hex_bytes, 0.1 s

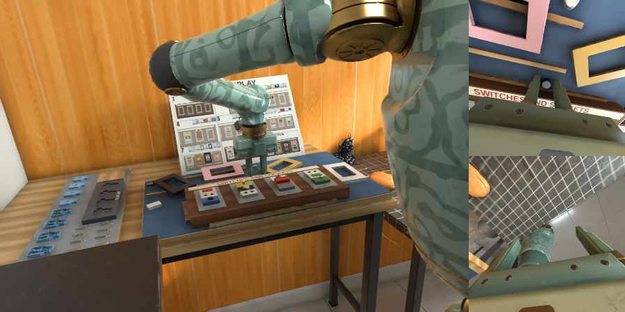R 693 294 825, 0 100 0, 99 0 -12, 110. L 32 371 830, 0 100 0, 97 0 23, 26. Base. Camera 408, -3 34 94, 100 8 0

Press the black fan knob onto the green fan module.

800800800800800800000800800800800800800C39800800800
